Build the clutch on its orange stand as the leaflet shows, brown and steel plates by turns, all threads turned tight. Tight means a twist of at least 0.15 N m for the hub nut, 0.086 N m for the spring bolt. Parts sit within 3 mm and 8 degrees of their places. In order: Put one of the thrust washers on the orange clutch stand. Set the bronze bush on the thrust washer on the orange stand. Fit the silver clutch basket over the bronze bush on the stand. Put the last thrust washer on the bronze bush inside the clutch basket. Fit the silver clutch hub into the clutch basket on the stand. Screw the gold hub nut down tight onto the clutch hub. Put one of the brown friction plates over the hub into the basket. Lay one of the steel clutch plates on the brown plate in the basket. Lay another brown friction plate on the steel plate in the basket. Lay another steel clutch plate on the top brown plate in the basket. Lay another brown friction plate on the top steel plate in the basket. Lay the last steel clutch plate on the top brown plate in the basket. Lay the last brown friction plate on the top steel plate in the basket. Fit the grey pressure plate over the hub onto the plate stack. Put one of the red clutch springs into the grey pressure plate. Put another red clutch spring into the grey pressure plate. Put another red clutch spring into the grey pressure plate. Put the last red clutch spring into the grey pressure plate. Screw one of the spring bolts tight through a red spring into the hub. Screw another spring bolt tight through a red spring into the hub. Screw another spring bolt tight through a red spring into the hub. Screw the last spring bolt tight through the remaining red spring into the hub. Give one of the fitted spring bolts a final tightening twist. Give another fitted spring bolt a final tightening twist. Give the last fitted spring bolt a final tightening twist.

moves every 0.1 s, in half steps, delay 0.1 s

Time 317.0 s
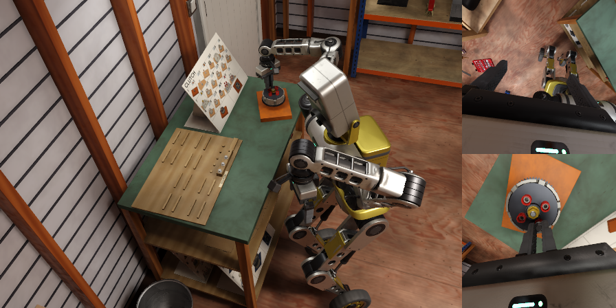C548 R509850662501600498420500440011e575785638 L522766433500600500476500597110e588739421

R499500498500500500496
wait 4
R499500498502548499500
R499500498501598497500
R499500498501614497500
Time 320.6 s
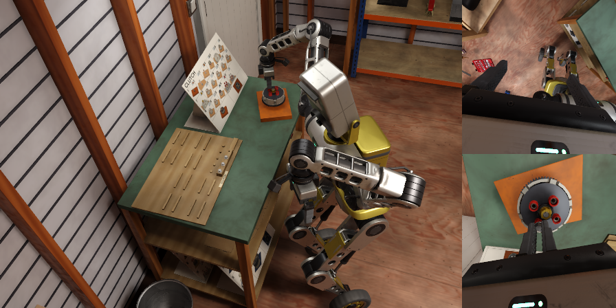C548 R509850662501600498505498400021e559756630 L522766433500600500476500597110e588739421

R500500500500490500500
R500500500498450501500
R502500499499408503500
R501502502499390503500
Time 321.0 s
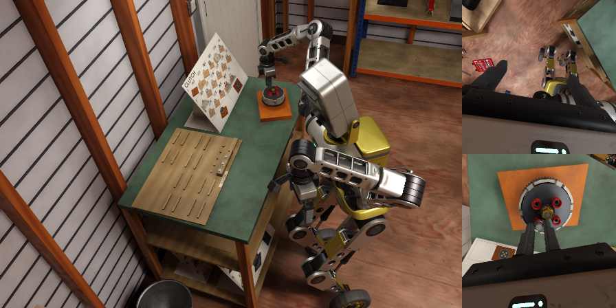C548 R509850662501600498541498409018e562759631 L522766433500600500476500597110e588739421

R500502500498386501500
R500500500497386502500
R500500500498386504500
R500500500499386503500
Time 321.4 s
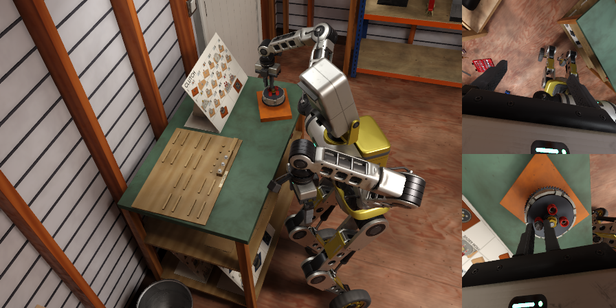C548 R509850663501600498596498473018e567766634 L522766433500600500476500597110e588739421

R501500497499386503500
R499500498498386504500
R500500500497386502500
R500500500498386501500
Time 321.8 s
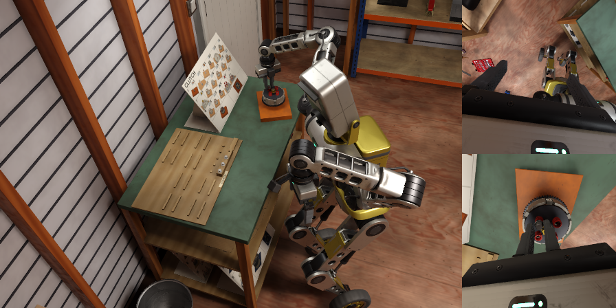C548 R509850662501600497583501556018e571772636 L522766433500600500476500597110e588739421

R500502500499386503500
R500500500498386504500
R500500500498386504500
R500500500499386503500
